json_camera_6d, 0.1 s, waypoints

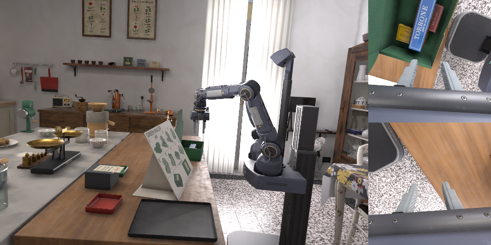R 122 -4 2007, -7 99 10, -88 -11 46, 45. L 91 53 1613, -5 98 19, 99 3 10, 44. Base. Camera 463, 6 -99 -15
{"right": {"position": [0.122, -0.004, 2.007], "rotation": [-0.471, 0.055, -0.881, -0.879, -0.112, 0.463], "gripper": 0.045}, "left": {"position": [0.091, 0.053, 1.613], "rotation": [-0.097, -0.198, 0.975, 0.994, 0.030, 0.105], "gripper": 0.044}, "base": [0.000, 0.000, 0.000]}

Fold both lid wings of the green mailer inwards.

{"right": {"position": [0.078, -0.027, 1.931], "rotation": [-0.306, 0.025, -0.952, -0.949, -0.088, 0.303], "gripper": 0.045}, "left": {"position": [0.040, 0.027, 1.558], "rotation": [0.018, -0.236, 0.971, 0.999, 0.054, -0.006], "gripper": 0.044}, "base": [0.000, 0.000, 0.000]}
